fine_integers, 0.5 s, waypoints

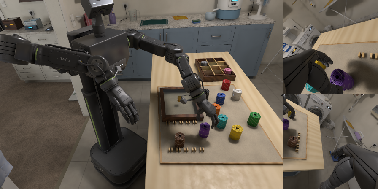R 503 -266 270, 0 0 -100, 100 0 0, 81, tips 13 -10 103, 18 89 104, 3 90 105, -11 90 102, -24 88 86. L 691 40 95, 0 0 -100, -100 -3 0, 57, tips 12 -5 105, 20 -75 105, 5 -75 105, -8 -34 55, -18 -32 50. Base. Camera 903 -594 723, -56 58 -59, 75 66 -7
50260,-26616,26964,-22201,-22203,19,8060,1255,-1036,10329,1774,8899,10427,332,8962,10528,-1054,8990,10218,-2366,8785,8576,69065,4029,9491,-22550,21828,-17,5740,1248,-463,10458,2021,-7460,10533,515,-7466,10518,-798,-3389,5517,-1759,-3246,4956,0,0,0

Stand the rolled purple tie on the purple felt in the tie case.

50277,-26629,26950,-22202,-22203,25,8060,1252,-1034,10329,1776,8898,10428,330,8961,10529,-1056,8989,10218,-2367,8783,8577,68964,4383,7586,-22570,21815,40,5776,1252,-551,10457,2020,-7320,10533,512,-7403,10522,-800,-3383,5534,-1737,-3225,4895,0,-7,0
